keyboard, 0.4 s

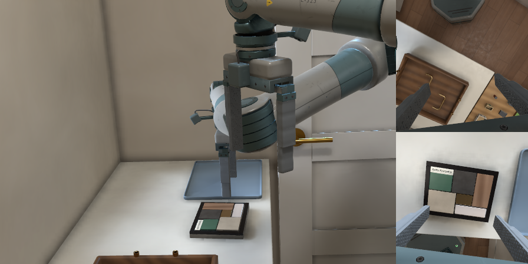R 51 586 1400, 0 100 0, 18 0 98, 128. L 84 308 855, 0 100 0, 50 0 -86, 128. Base. Camera 706, -2 29 96, 100 7 0

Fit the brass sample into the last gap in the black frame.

esc
